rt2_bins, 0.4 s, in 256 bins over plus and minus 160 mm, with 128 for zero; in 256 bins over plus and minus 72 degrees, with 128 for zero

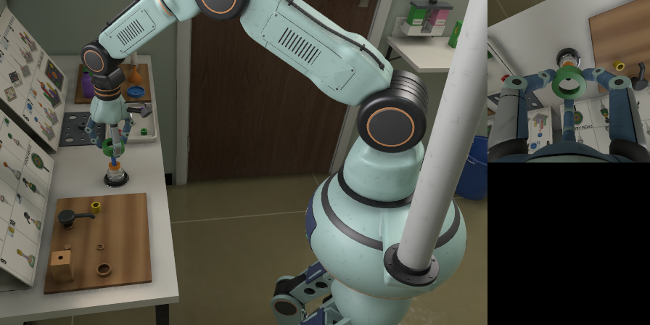R 595 -87 120, 0 -1 -100, 40 92 -1, 47, tips 0 -31 146, 28 16 146, -28 16 146. Base. Camera 142 754 835, 10 -77 -63, -97 -21 10

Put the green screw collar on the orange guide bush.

0 129 127 92 128 128 129 197 128 128 128 128 128 128 128 128 128 128 128 128
